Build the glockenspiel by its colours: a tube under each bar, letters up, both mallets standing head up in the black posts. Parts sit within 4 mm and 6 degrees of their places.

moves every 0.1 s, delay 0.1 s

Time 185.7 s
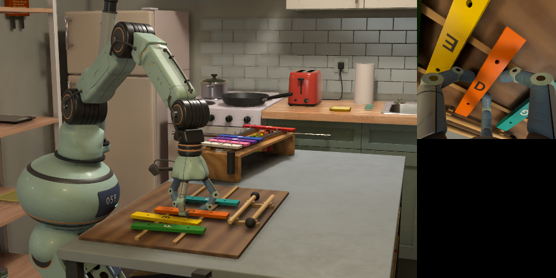C510 R484608619498600495529505596045t500469634i526515634m474515633e444503684

Rt500508496i492495495m508495496
Ri495496498
hold
Rm503496499
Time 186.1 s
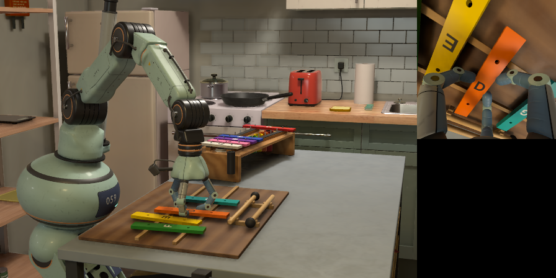C510 R484608619498600495529505596035t500471633i520513631m480513631e444503684

R500499500
R500496500
R500492500
R500488500500502500500
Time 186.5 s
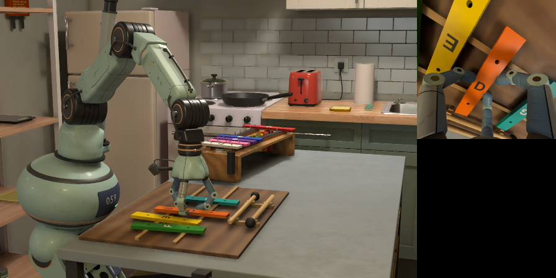C510 R484607619498600495529505596035t500471633i520513631m481513631e444503685

R501485502500505500500
R503478507500510500500
R505473514500515500500
R507472522500518500500
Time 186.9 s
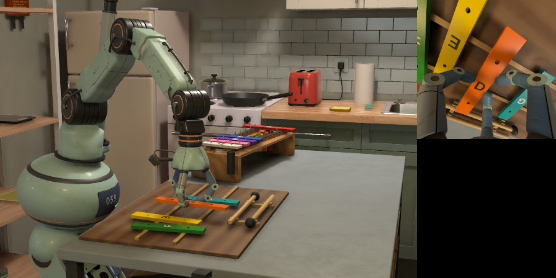C510 R485600621498600495539505592035t500471633i520513631m481513631e443498688

R509476527500519500500t500506498i499495498m501495498
R511481531501519500500
R511485532501518500500
R512486533501519500500
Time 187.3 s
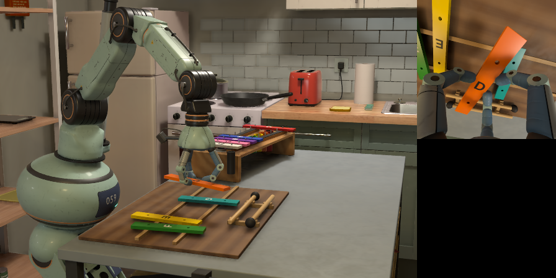C510 R490590633497600496563505577035t500471633i520513631m481513631e442491697

R512487534501519500500
R512490535501519500500
R512491534500518500500
R512492535500518500500
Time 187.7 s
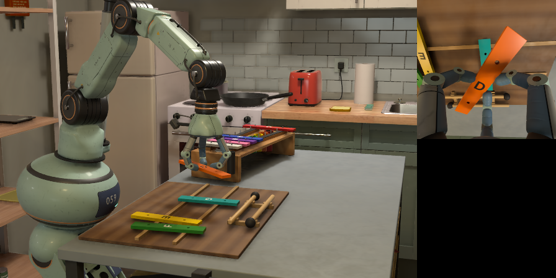C510 R495585647496600498582504556035t500471633i520513631m481513631e442486705

R512492536501519500500
R512494536501519499500
R512494535500519499500
R512495535500519500500
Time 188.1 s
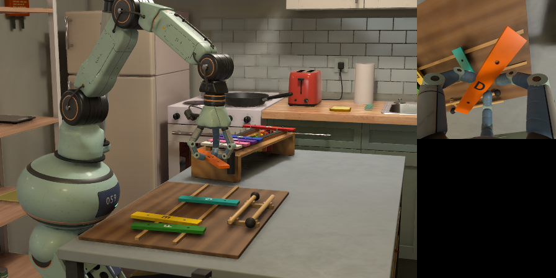C510 R500582663497600499595504531035t500471633i520513631m481513631e441482713

R512495535501519500500
R512496536501519500500
R512496536500519500500i500495499
R512496536500519499500
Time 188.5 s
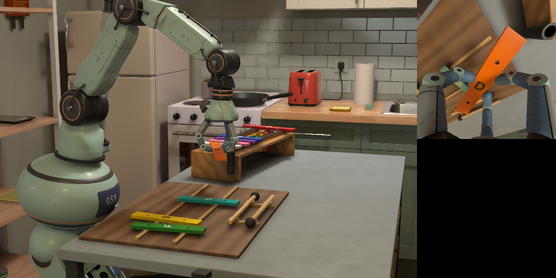C510 R505580678496600500600504503035t500471633i520513631m481513631e442480719

R512496535501518499500
R512497535501518500500
R512498536500519500500i497497498m502497498
R512498536500519499500
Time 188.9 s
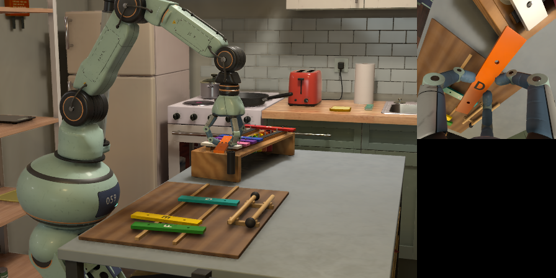C510 R511579694497600501597503475035t500471633i520513631m481513631e442478725

R512498536501519499500
R512498536501519500500
R512498536500519500500
R512499536500519500500
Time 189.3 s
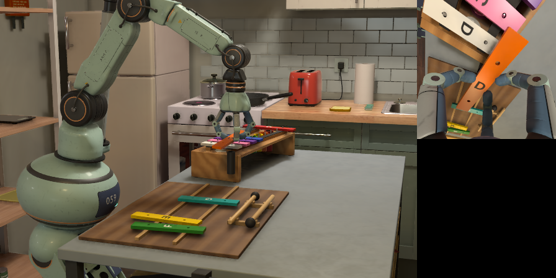C510 R516578709498600501586503448034t500472633i519514631m481513631e443478730

R512499535500518499500
R512499536500519499500
R512499535500519500500
R512499536501519500500
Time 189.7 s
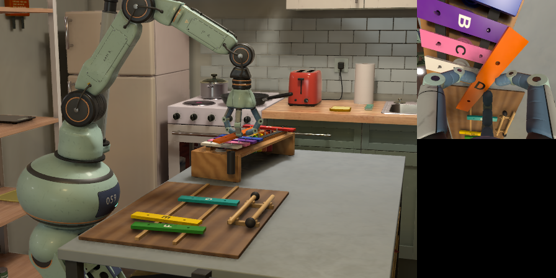C510 R522578725499600501568502426034t500472633i519514631m481513631e446479735

R512500536501518499500
R512500537500519499500t500506497i499495499m502496499
R512500536500519500500
R512500535500518500500
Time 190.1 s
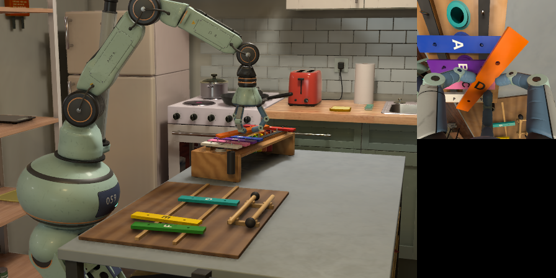C510 R527578741499600501545501410034t500472633i519514631m481513631e449481740

R512500536500519500500i498496498
R512501537500519500500
R512501536500519499500
R511501536500519499500
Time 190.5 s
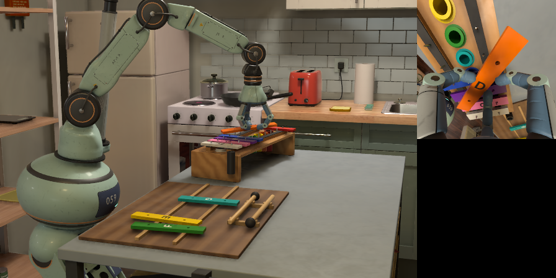C510 R533578756499600501518501402034t500472633i519514631m482513631e454485746

R511500536500518500500
R512501535500518500500
R512501535500519500500
R512501536500519500500
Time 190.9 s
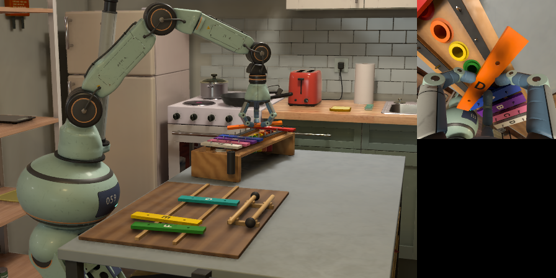C510 R538579772500600500489500401034t500472633i519514631m482513631e459490753

R511502535500518499500
R511502535500518499500
R511502534500518500500
R509502528501515500500
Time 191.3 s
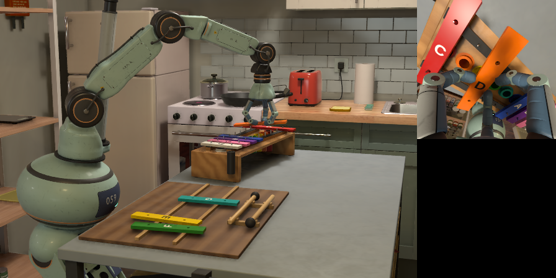C510 R543579787500600500462500407034t500472633i519514631m482513631e465497761

R506501519501511500500
R503500510
hold
hold
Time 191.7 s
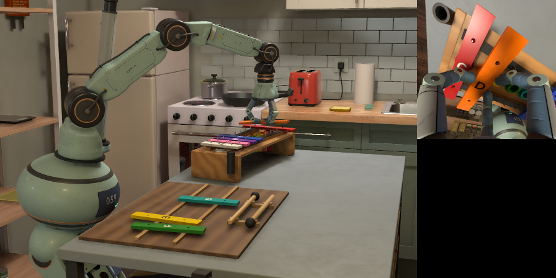C510 R546580794500600500451500413034t500472633i519514631m482513631e467501764

hold
hold
R500501499500500503500
R500503499500500506500
R500505499501499507500
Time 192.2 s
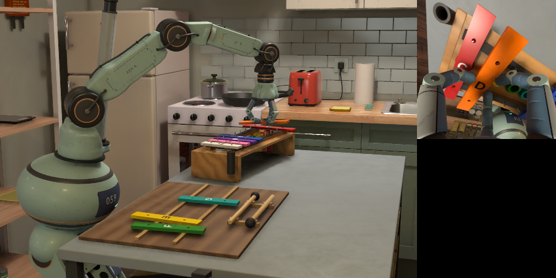C510 R546580794497600500451499413034t500472633i519514631m482514631e469503764

R500506499501499506500
R500507500500499504500
R500508500
R500508500
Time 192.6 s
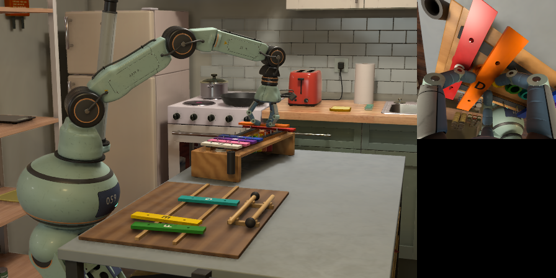C510 R545583794489599501452496412034t500472633i519514631m482513631e472508765

R500507500
R500504500
hold
hold
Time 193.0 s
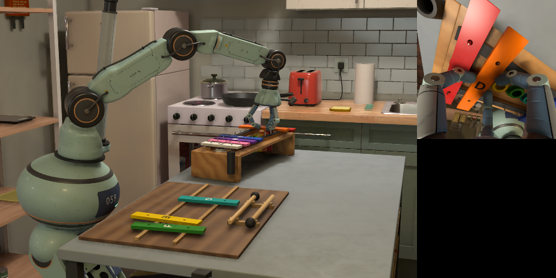C510 R546586794490599501452496412034t500472633i519514631m482514631e472508764

Rt500503499i499498499m501498499
R500501500t500500501i499500500m501500500
Rt500498500i502501500m498501500
Rt500495500i504502500m496502500
Rt500494500i506502500m493503500
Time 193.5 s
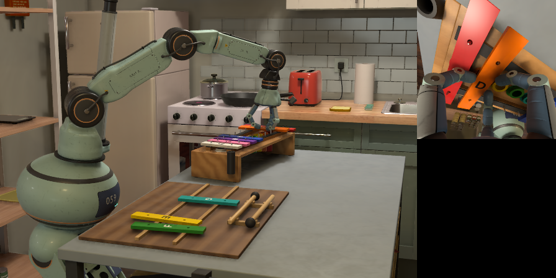C510 R545586794490599501452496412035t500472633i520514631m481514632e472508764

Ri506502501m493502501
R500495500t500492505i507502505m491502504
R500485499i506502505
R496479488t500498502
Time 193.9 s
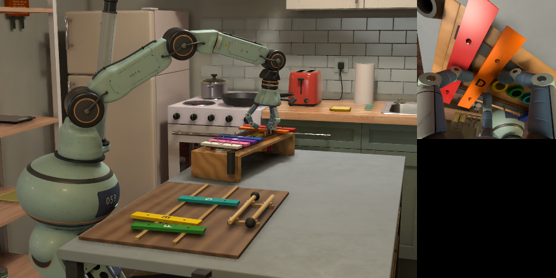C510 R545584794489599501452496412050t500464635i527517634m473517634e472507764

R489481469500500499500t500502499i502500501
R483487455t500504499m499500501
R481492449501499499500
R481496449t500500501
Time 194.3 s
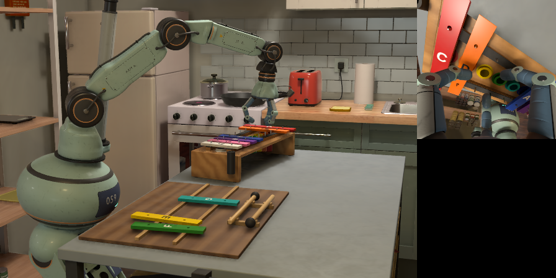C510 R540577779491600501452497412053t500465635i530517636m470517636e463494754

R481498449500499500500
R481500449500499499500
R480501447
R480501448
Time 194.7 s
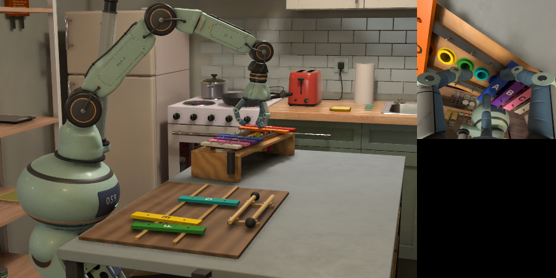C510 R531577757492600502453499412054t500465636i530517636m470517636e454485744

R481501449499499500500
R481502449500499499500
R480503448500499499500
R480503448
